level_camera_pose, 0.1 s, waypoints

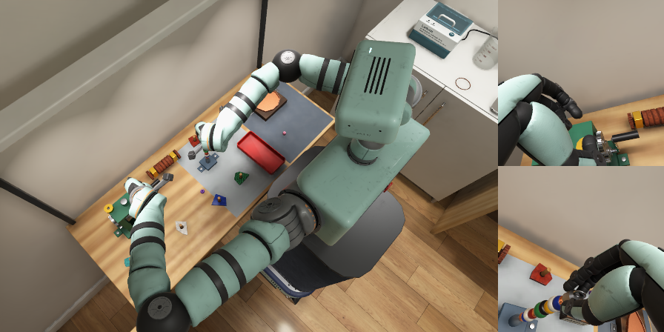R -119 974 522, 0 100 0, -42 0 91, 10, tips 12 28 105, 21 47 106, 6 53 105. L -271 917 339, 15 93 34, 92 0 -39, 14, tips 14 -21 90, 14 -58 92, 6 -36 62. Base. Camera 1970, 3 91 41, 100 -3 0
R470743381500600500458500591010t500500500i500500500m500500500 L432729335515593534592500461014t500500500i500500500m500500500 B500500500

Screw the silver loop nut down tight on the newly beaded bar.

R471743381500600500458500591025t500494499i500513499m500507500 L432729334515593534592500461013m500500498 B501500500
